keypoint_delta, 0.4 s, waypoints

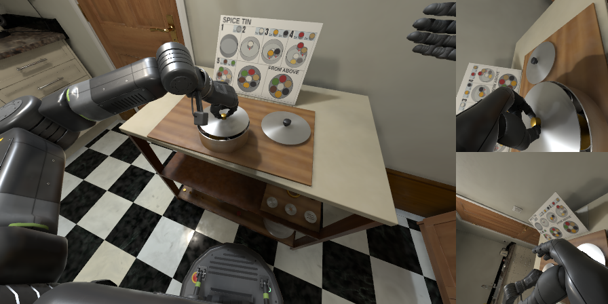R 322 50 266, -99 -11 5, 2 27 96, 96, tips 15 -12 123, 21 106 124, 4 106 125, -13 107 122, -28 104 102. L -22 324 401, -12 93 36, -95 0 -32, 3, tips 15 -36 123, 15 -64 125, 7 -45 63, -10 -43 56, -22 -42 51. Camera 430, -1 79 61, 100 2 0

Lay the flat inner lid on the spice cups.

R500500500500500500500500500 L499526501504501501495501498t500491497i502508498m500500500r500500500l500500500
